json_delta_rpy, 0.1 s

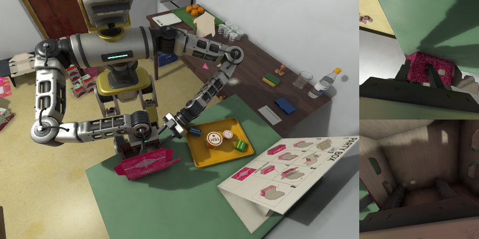R 389 17 853, 0 0 -100, 1 -100 0, 80. L 383 77 878, 24 -83 -51, 96 28 -1, 43. Base. Camera 735 -5 1570, -51 25 -82, 34 94 7

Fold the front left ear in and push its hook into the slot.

{}
